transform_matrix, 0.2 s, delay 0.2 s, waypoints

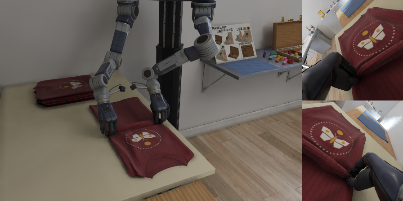R 633 -107 818, 2 0 -100, 76 65 1, 3, tips 16 32 125, 21 50 125, 5 49 125, -13 47 122, -28 49 109. L 487 69 818, 2 1 -100, -76 -65 -2, 2, tips 15 -31 125, 21 -49 125, 2 -48 126, -13 -47 122, -28 -49 109. Base. Camera 1591 338 1505, -86 -23 -45, -26 96 0
right matrix: -0.647 0.762 0.017 0.633 0.762 0.647 0.002 -0.107 -0.009 0.015 -1.000 0.818; gripper: 0.003; thumb: 0.016 0.032 0.125; index: 0.021 0.050 0.125; middle: 0.005 0.049 0.125; ring: -0.013 0.047 0.122; little: -0.028 0.049 0.109
left matrix: 0.646 -0.763 0.015 0.487 -0.764 -0.645 0.014 0.069 -0.001 -0.021 -1.000 0.818; gripper: 0.002; thumb: 0.015 -0.031 0.125; index: 0.021 -0.049 0.125; middle: 0.002 -0.048 0.126; ring: -0.013 -0.047 0.122; little: -0.028 -0.049 0.109
base: 0.000 0.000 0.000

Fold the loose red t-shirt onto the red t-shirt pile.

right matrix: -0.647 0.762 0.011 0.633 0.762 0.647 0.002 -0.107 -0.005 0.010 -1.000 0.812; gripper: 0.000; thumb: 0.019 0.067 0.109; index: 0.019 0.031 0.116; middle: 0.005 0.041 0.121
left matrix: 0.647 -0.763 0.015 0.488 -0.763 -0.647 0.016 0.070 -0.003 -0.022 -1.000 0.814; gripper: 0.000; thumb: 0.019 -0.066 0.110; index: 0.019 -0.031 0.116; middle: 0.004 -0.040 0.120; ring: -0.013 -0.048 0.122
